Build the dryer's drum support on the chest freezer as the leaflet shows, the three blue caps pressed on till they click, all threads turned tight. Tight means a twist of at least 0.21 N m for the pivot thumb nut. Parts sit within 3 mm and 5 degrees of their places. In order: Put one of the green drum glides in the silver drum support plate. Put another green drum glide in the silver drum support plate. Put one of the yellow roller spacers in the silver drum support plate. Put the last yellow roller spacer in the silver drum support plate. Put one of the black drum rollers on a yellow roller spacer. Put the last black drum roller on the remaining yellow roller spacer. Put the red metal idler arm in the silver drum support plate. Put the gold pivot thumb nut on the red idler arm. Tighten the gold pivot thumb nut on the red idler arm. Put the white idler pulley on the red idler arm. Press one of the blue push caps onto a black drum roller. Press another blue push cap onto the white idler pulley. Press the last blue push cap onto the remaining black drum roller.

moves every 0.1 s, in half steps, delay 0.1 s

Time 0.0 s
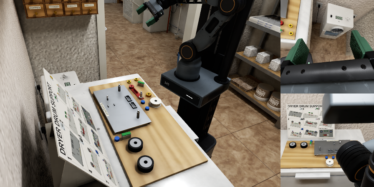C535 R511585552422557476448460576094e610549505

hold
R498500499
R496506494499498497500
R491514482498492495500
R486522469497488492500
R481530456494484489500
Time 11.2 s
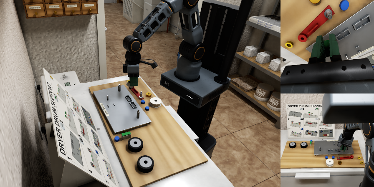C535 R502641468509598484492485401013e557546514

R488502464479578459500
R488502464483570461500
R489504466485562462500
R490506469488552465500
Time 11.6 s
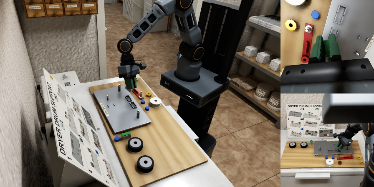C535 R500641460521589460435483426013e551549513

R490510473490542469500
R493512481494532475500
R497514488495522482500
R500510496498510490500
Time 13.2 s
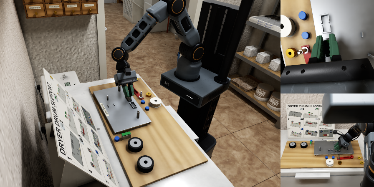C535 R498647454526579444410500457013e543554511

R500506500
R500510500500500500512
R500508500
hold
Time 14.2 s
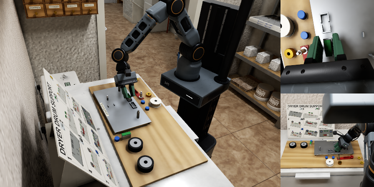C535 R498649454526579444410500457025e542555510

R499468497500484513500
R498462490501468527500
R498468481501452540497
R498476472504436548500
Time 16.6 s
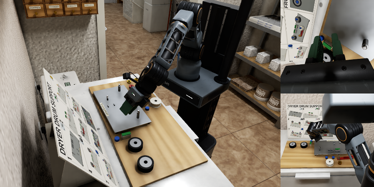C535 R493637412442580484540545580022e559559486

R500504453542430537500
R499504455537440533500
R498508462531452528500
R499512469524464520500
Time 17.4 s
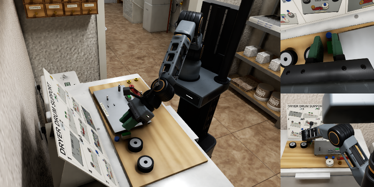C535 R493640397430565471463501593022e559566478

hold
R500512500
R498528499
R498542499
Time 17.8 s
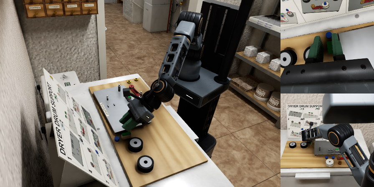C535 R493641397430565471463502593022e559566478

R500544500
R502536501
R500526500
R500512500
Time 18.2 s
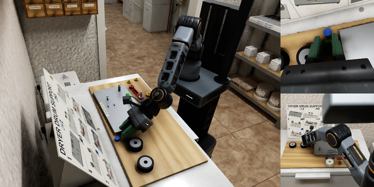C535 R493650396430565471463502593022e557570475

R499504502
hold
R500500500500498500485
hold
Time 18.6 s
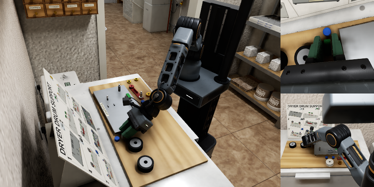C535 R493651397430565471463502593022e557571474

hold
hold
hold
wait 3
R500484500496506498500
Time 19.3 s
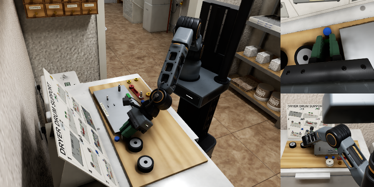C535 R493651396430565470462502593013e557571474

R499468502489514495500
R501462507478528485500
R502468514466542478500
R502474523459556470500
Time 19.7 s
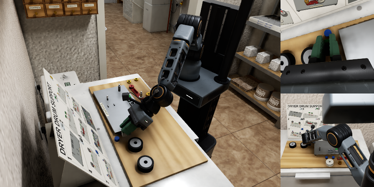C535 R493646397430566472473512596013e558568476

R503478532455566464500
R505484536454570461500
R506488538455576459500
R506492538456578457500
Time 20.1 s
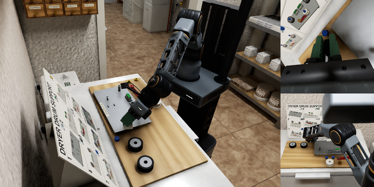C535 R494641403437575480524543587013e558564480

R507494537458580458500
R508496535460580457500
R509498533463582456500
R509500533465582457500
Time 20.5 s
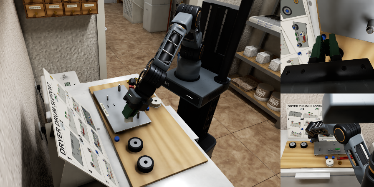C535 R496640411454587486578548539013e557561485

R507500532468582456500
R508500530470584455500
R508500530474584452500
R510500531476582451500
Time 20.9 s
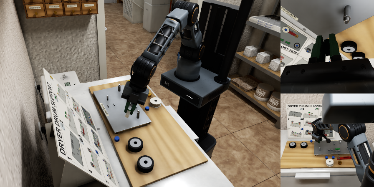C535 R497640418475596485594520473013e554559489

R508500530478584452500
R509500528481584451500
R509500528483582448500
R509500528486582445500
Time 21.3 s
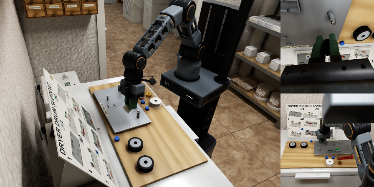C535 R500640425499597476560481422013e551557494

R509500528489582444500
R508500530490580442500
R508500530491578440500
R506500529492574441500
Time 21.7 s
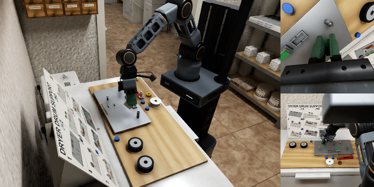C535 R502640431520590461492461408013e548556500

R504500529495568445500
R502502528496562447500
R503504526496554452500
R504506524498546457500
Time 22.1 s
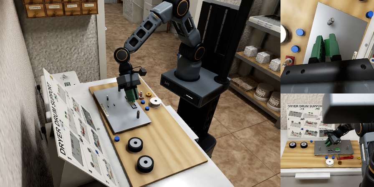C535 R503640437530577443434474430013e545555505

R504508520500538462500
R502512514500528471500
R500516509499520479500
R500510504499510488500
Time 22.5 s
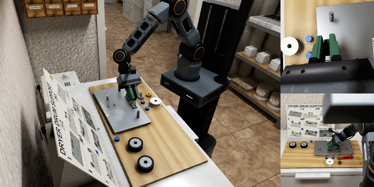C535 R503642441532567433412495453013e544555508

hold
R500500500
hold
R500502500
R502506501
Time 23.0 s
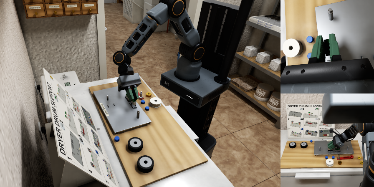C535 R503643442533565431410499457013e542556508

R502512501
R500514500
R500512500
R500508500
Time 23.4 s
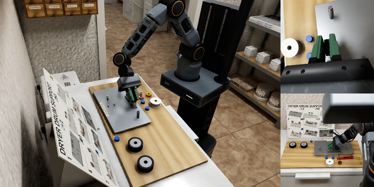C535 R504645442533565431410499457013e542556507

hold
hold
hold
R500506500
R500510500500502500512
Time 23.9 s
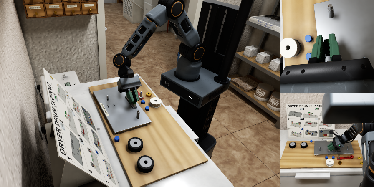C535 R504646442533565431410499457013e541557507

R500508500
hold
hold
hold
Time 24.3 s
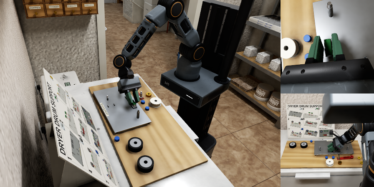C535 R504648442532565431410499457025e541557506

hold
R501480503
R501462512501500503511
R500458542500504504500
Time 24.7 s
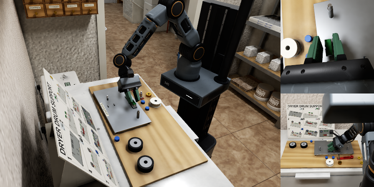C535 R504645442532565431410499457025e541557507

R500468575500510504500
R503478601503514504500
R505488615505518503500
R505496622505520503500
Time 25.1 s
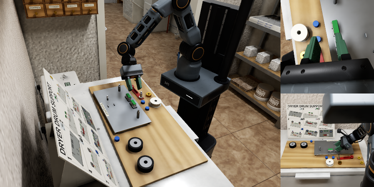C535 R504639460524567430406497465036e549549516

R505500622504520502500
R505504622504522502500
R504506619506524501500
R503510605505524498500
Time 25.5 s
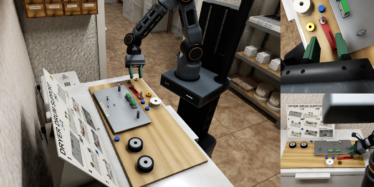C535 R505639486511569429402496481036e557545527

R503514588504522497500
R502520563503518495500
R501522540503512495500
R500516520
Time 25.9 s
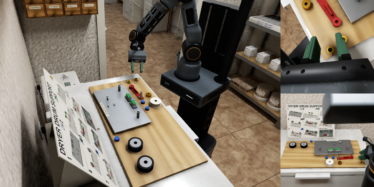C535 R506642503502570429400499495036e560543533

hold
hold
hold
R500514500
R501528498
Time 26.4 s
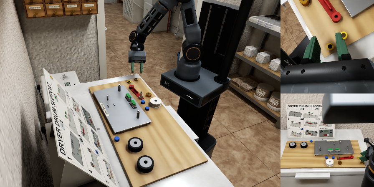C535 R506644504502571429400499497036e559544534

R499540497
R500542500
R500536500
R500526500
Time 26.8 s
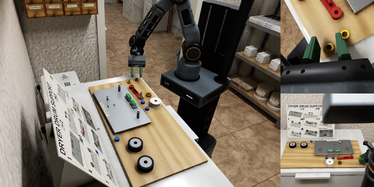C535 R506651504502571429400499496036e552546534

R500514500
hold
hold
R500500500501500498475
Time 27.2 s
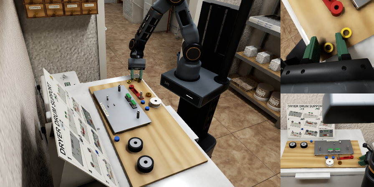C535 R506655504502571429400499496036e549548535

hold
R500500500500500500500
hold
hold
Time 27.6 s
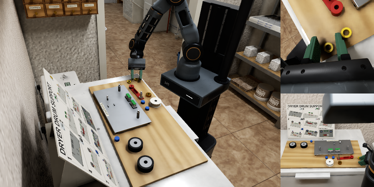C535 R506655504502571429400500497030e549548535

hold
hold
hold
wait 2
R498478499501504503500
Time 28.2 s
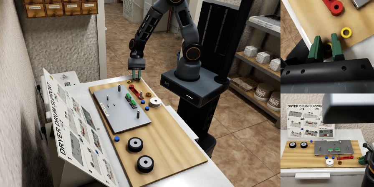C535 R506655504502571429400500497020e549548535

R496456498502508505500
R490434489503518512500
R476424476504528520500
R459428450503534517500
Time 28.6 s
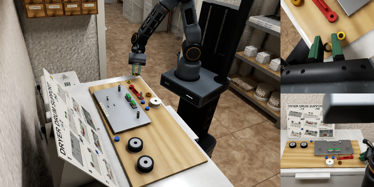C535 R504644502490572431400493507020e559544533

R445442425498538508500
R432466409493540497500
R433488402491540491500
R440506412492534489500
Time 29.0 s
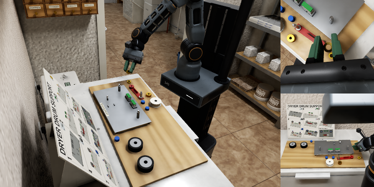C535 R492634486470570436406491534020e569541529

R451514426492526489500
R468520452495516491500
R481524474498510495500
R492518489
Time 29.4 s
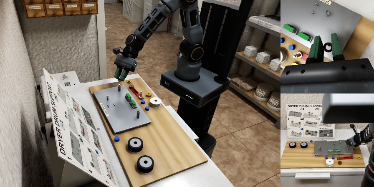C535 R483637472464570438413499549020e560544523

R495508496499502497500
hold
hold
R502510501
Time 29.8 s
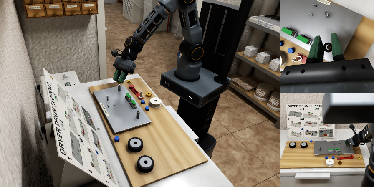C535 R482638471464570438414500551020e557545522

R501520503
R501524503
R502522501
R500514500
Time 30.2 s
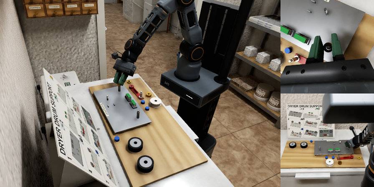C535 R482642471464570438414501551020e555546521

hold
hold
hold
R500516500
R500532500
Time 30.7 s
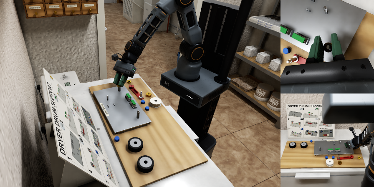C535 R482643471464570438414500551020e554546521

R500536500
R500530500499500502513
R500518500
hold
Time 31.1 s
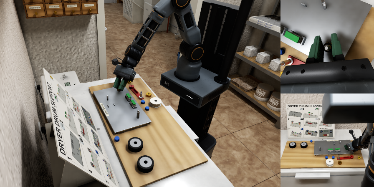C535 R482650471464570438414500551020e549549519

hold
hold
hold
hold
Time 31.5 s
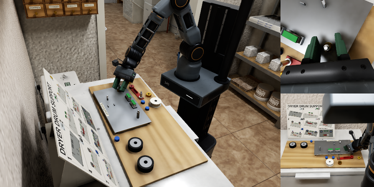C535 R482651471464569438414500551033e549549519

hold
R500482500500498500500
R503462504500496504503
R509450522498492508500
R519450544498488510500
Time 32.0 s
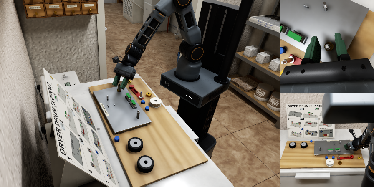C535 R483646472463569437413498549033e552547520

R531464570497484505500
R541484586499482502500
R538500584502486496500
R533510571501492494500
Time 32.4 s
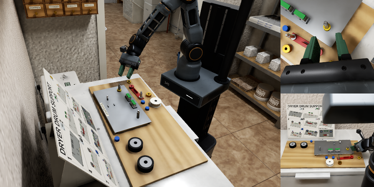C535 R490640488468567433408495539036e561543527

R524518549502494492500
R514520531501496494500
R507514514
R502506505
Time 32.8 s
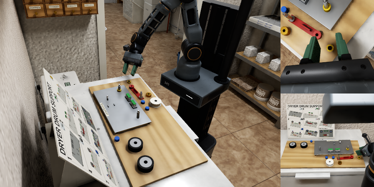C535 R494643497474568432406499535036e561543531

R500502500501500498500
hold
R500500500
R500502500
R500514500
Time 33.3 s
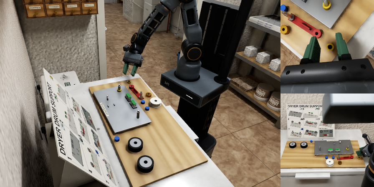C535 R494643497474569432406500535036e560543531

R500528500
R500538500
R500542500
R500536500
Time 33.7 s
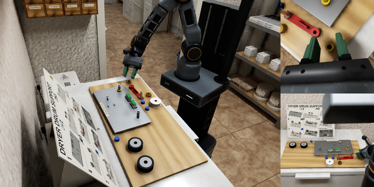C535 R494648497474569432406500535036e556545531

R502526501
R502514501
hold
hold
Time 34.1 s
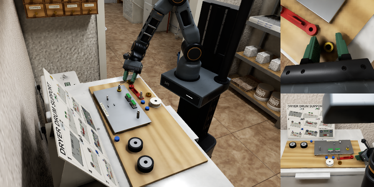C535 R494654497474569432406500535036e550547531

R500500500500500500475
hold
hold
hold
hold
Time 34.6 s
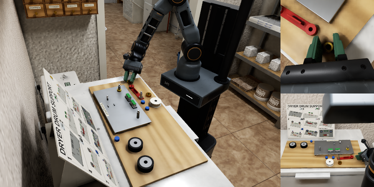C535 R494654497474569432406500535022e550547531

hold
hold
hold
R499476497501502503500
R499450493501502507500
